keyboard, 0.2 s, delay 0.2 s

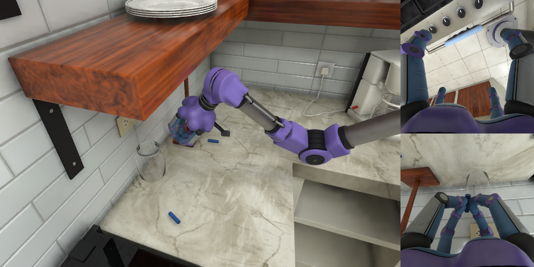R -84 545 725, -51 83 21, -83 -42 -36, 7, tips 0 -13 175, 15 5 175, 3 14 175, -12 -5 174. L 218 427 -133, 0 100 0, -1 0 100, 195, tips 0 110 179, 110 0 179, 0 -110 179, -110 0 179. Camera 726, -1 60 80, 100 2 0

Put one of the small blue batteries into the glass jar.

R> a36 r1 s1 i1 q1 j1 x7
